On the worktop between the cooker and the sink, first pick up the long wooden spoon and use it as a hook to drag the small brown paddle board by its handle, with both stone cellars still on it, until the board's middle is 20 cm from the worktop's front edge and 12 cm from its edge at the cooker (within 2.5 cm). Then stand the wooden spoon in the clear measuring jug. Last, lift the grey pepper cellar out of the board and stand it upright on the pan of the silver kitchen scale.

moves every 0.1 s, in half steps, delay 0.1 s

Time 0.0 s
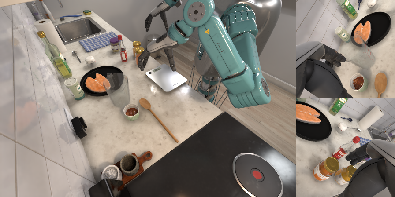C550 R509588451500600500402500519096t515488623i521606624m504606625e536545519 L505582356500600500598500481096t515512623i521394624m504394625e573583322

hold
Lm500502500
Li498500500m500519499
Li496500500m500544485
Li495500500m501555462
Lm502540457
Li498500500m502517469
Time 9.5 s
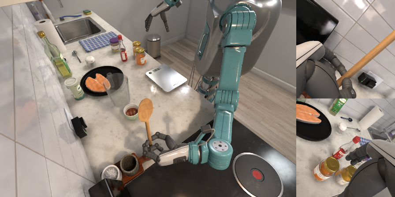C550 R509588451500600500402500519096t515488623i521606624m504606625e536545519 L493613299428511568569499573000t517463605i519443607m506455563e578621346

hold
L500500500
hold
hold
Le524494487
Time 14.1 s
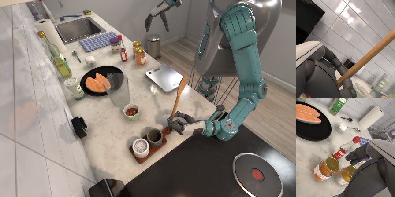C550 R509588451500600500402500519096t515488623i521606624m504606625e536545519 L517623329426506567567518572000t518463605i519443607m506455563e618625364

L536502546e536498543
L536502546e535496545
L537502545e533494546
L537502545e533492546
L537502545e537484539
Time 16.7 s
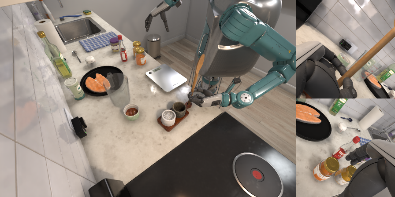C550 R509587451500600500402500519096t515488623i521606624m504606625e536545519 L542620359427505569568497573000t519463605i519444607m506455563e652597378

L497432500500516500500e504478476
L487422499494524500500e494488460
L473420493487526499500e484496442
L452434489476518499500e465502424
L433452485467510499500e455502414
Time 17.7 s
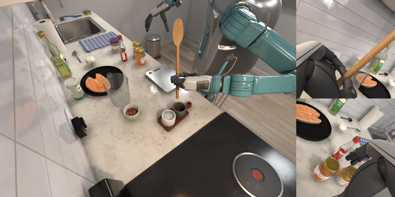C550 R509588451500600500402500519096t515488623i521606624m504606625e536545519 L520592355445535576583516553000t519463605i519444607m506455563e637590344

L438468495462504499500e434478441
L441470498462504499500e431486450
L443470501462504499500e427494457
L448470502462504499500e423500464
L451470502463504498500e420506470
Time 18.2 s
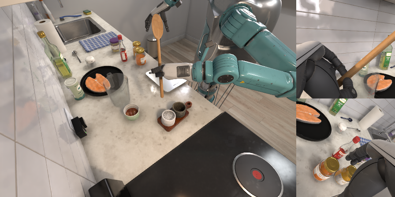C550 R509588451500600500402500519096t515488623i521606624m504606625e536545519 L504585354450561561586531540000t519464605i519444606m506455563e619585329

L452470503463506498500e420500473
L453472505462506499500e418496478
L453474508462504499500e421488481
L455472509462504499500
L456472508463506498500
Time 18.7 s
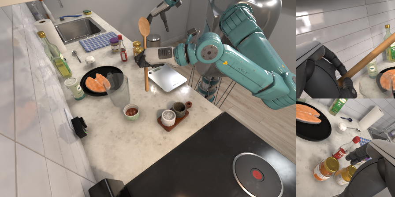C550 R509587451500600500402500519096t515488623i521606624m504606625e536545519 L491578354453579539588541523000t519464605i519444606m506455563e597584322

L458474509462506496500
L458474509460504498500
L456476510462504499500
L458476509462506499500
L458478509463506498500
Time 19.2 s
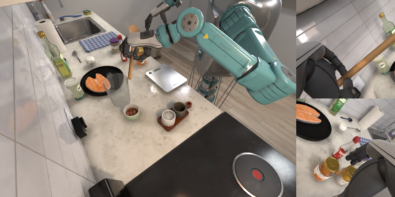C550 R509588451500600500402500519096t515488623i521606624m504606625e536545519 L480572355457589511590543504000t519464605i519444606m506455563e580571319

L459480508463506498500
L459482508462506499500
L462484508462506499500
L462486508462504499500
L462488508462504499500
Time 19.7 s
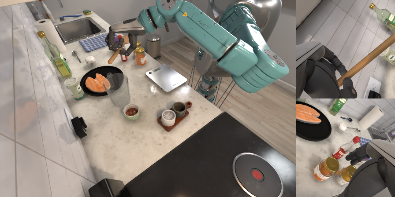C550 R509588451500600500402500519096t515488623i521606624m504606625e536545519 L469567356458589482591539484000t519464605i519444606m506455563e566560321

L463490506463506498500
L465492505463506498500
L465494505462506499500
L468498505462506499500
L468500505463506498500
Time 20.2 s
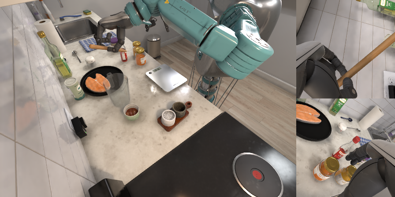C550 R509588451500600500402500519096t515488623i521606624m504606625e536545519 L459564356459579454590528467000t519464605i519444606m506455563e555552326

L469504503463506498500
L469504503462506499500
L470504502462506499500e476474522
L470502502465506499500e476476522
L475500500470504499500
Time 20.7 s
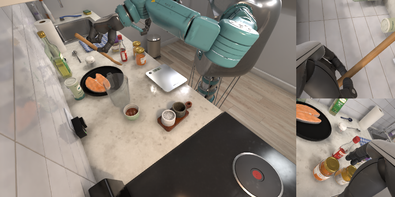C550 R509588451500600500402500519096t515488623i521606624m504606625e536545519 L450564356457559432588513455000t519464605i519444606m506455563e547547331

L482504502476504499500
L490502502
L497500500
hold
hold
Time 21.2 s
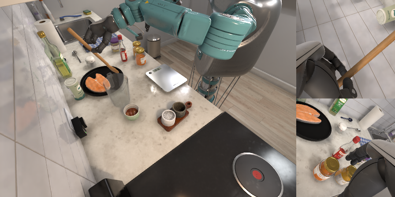C550 R509588451500600500402500519096t515488623i521606624m504606625e536545519 L446564356455547424587504451000t519464605i519444606m506455563e544544334

L500518500499500499500
L500540500499502496500
L501562499499502496500
L501578499499502496500e500510497
L501586501499502496500e499500501
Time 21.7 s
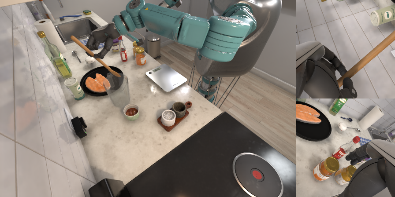C550 R509588451500600500402500519096t515488623i521606624m504606625e536545519 L446571356456547424587502450000t519464605i519444606m506455563e544546334

L501588501500502497500e492502506
L500588500e486506509
L500588500e482502513
L500574500e483500514
L500554500e486500511
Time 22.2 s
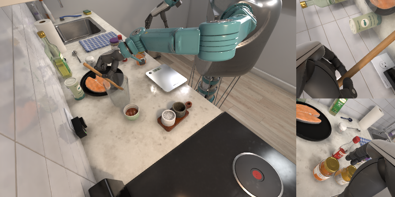C550 R509587451500600500402500519096t515488623i521606624m504606625e536545519 L446595356456548424586500450000t519464605i519444606m506455563e541547336

L500534500e487502510
L501520499e492494509
L501512499e496498504
Le499500501
hold
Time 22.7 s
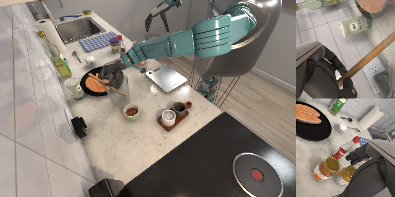C550 R509588451500600500402500519096t515488623i521606624m504606625e536545519 L446604356456548424586500449000t519464605i519444606m506455563e538547338

Lt501483491
Lt500486492i503515489
Lt501489498i502512497m500501504
Lt501503512i498493515m499501524
Lt499526519i498467520m498479552
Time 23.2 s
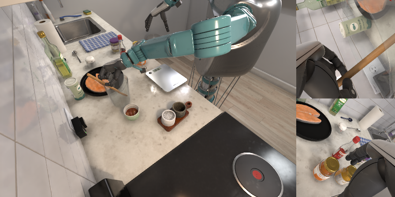C550 R509588451500600500402500519096t515488623i521606624m504606625e536545519 L446604356456548424586500449000t518464606i521444607m506456563e538547338

Lt497544514i501456512m498445555
Lt497540505i502465502m499445535
Lt499521499m500463510
Lt499510498i499494499m500484500
Lt500505499i500496499m500490500
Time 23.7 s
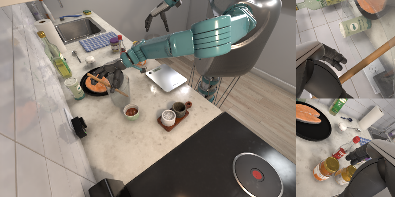C550 R509588451500600500402500519096t515488623i521606624m504606625e536545519 L446604356456548424586500450091t516507624i522399625m504404625e538547338

Li500497499
hold
L506494508
L513482521
L524470535501500499500
